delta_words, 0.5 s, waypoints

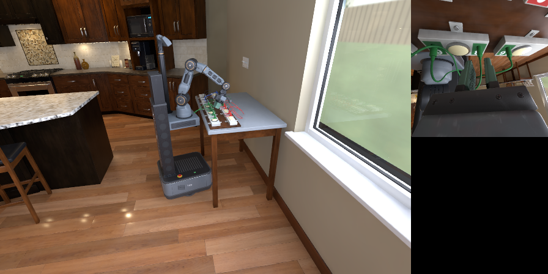R 70 575 1728, -46 86 -24, 47 0 -88, 21. Base. Camera 1499, -2 45 89, 100 4 0

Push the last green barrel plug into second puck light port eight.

R right 32 up 58 away 24 tipaway 4 ccw 10 tipright 4 open 23 B500500500
